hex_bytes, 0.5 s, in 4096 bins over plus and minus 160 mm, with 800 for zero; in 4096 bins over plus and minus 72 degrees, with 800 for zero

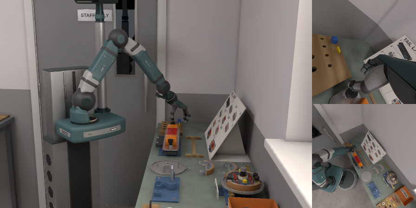R 138 550 1901, -1 100 0, 91 0 41, 45, tips 38 17 123, 24 77 125, 6 77 126. Base. Camera 627, 0 23 97, 100 -1 0

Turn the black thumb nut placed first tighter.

89A66E8038107C578A83475F7C280F8008008008008008008068007FD
